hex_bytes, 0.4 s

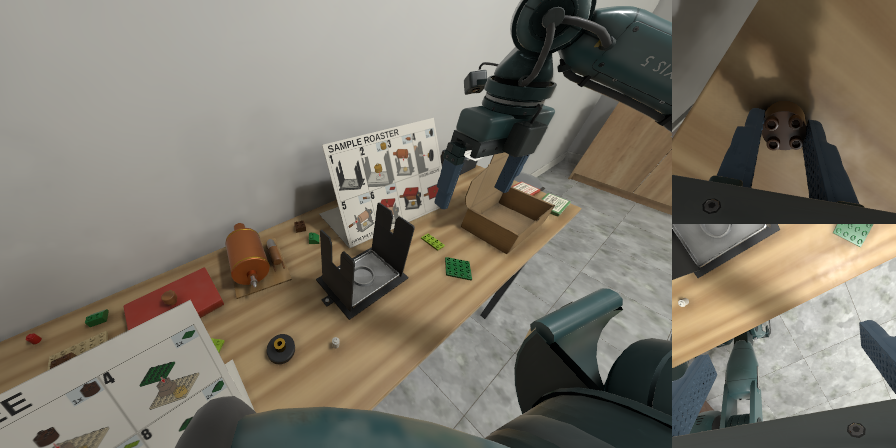R 213 217 333, 0 100 0, 93 0 37, 110. L -690 525 100, -1 100 -1, 49 1 87, 31. Base. Camera 549, 0 65 76, 100 0 0

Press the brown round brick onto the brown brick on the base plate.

8008008008008008000007D38D96CA8008028BAFFF800800800
